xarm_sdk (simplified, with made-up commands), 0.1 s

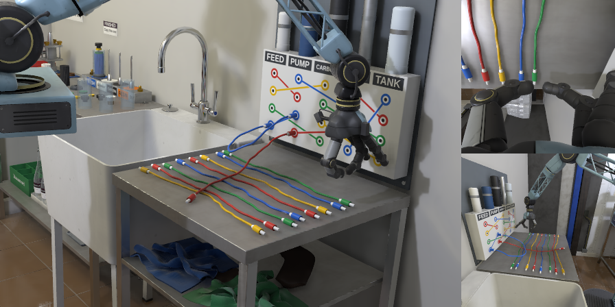R 850 -122 929, 7 0 -100, 96 27 7, 15, tips 0 -20 158, 30 125 157, 0 18 160, -30 125 157. Base. Camera -33 -1335 1436, 40 87 -30, 91 -40 5
arm.set_servo_cartesian([849.9, -122.1, 929.1, 176.2, 1.0, 105.8])
arm.set_gripper_position(83)
arm.move_thumb(0.0, -20.0, 157.9)
arm.move_index(30.3, 124.7, 156.7)
arm.move_middle(0.0, 18.2, 160.0)
arm.move_ring(-30.3, 124.7, 156.9)
base.move(0.0, 0.0, 0.0)

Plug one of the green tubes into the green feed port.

arm.set_servo_cartesian([849.3, -122.0, 924.0, 176.5, 1.2, 103.9])
arm.move_thumb(0.0, -19.9, 157.9)
arm.move_index(30.3, 124.2, 157.3)
arm.move_middle(0.0, 18.1, 160.1)
arm.move_ring(-30.3, 124.0, 157.1)
base.move(0.1, 0.0, 0.0)
